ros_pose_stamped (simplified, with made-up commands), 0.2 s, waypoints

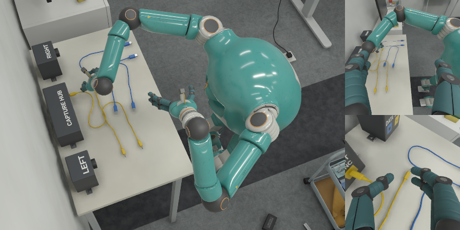R 596 -331 69, 14 -71 -69, -87 -42 26, 34, tips 0 -26 145, 12 24 147, -12 25 147. L 368 44 383, -2 -88 -47, -100 6 -7, 126, tips 0 75 145, 12 -74 147, -12 -74 147. Base. Camera 696 732 1621, -21 -43 -88, -92 39 3
right_pose: {position: {x: 0.5961, y: -0.3310, z: 0.0691}, orientation: {x: 0.805, y: -0.446, z: 0.251, w: 0.299}}
right_gripper: {position: 0.0336}
right_thumb: {thumb_x: 0.0000, thumb_y: -0.0259, thumb_z: 0.1452}
right_index: {index_x: 0.0115, index_y: 0.0243, index_z: 0.1469}
right_middle: {middle_x: -0.0115, middle_y: 0.0252, middle_z: 0.1467}
left_pose: {position: {x: 0.3677, y: 0.0443, z: 0.3826}, orientation: {x: 0.574, y: -0.636, z: 0.376, w: 0.352}}
left_gripper: {position: 0.1261}
left_thumb: {thumb_x: 0.0000, thumb_y: 0.0751, thumb_z: 0.1454}
left_index: {index_x: 0.0115, index_y: -0.0741, index_z: 0.1465}
left_middle: {middle_x: -0.0115, middle_y: -0.0741, middle_z: 0.1465}
base: {forward: 0.0000, left: 0.0000, turn_left: 0.000}

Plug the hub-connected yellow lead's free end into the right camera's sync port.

right_pose: {position: {x: 0.5864, y: -0.3393, z: 0.0610}, orientation: {x: 0.714, y: -0.586, z: 0.207, w: 0.323}}
right_gripper: {position: 0.0343}
right_thumb: {thumb_x: 0.0000, thumb_y: -0.0268, thumb_z: 0.1455}
right_index: {index_x: 0.0115, index_y: 0.0244, index_z: 0.1469}
right_middle: {middle_x: -0.0115, middle_y: 0.0254, middle_z: 0.1461}
left_pose: {position: {x: 0.3676, y: 0.0445, z: 0.3828}, orientation: {x: 0.574, y: -0.636, z: 0.376, w: 0.353}}
base: {forward: -0.0005, left: 0.0003, turn_left: 0.000}
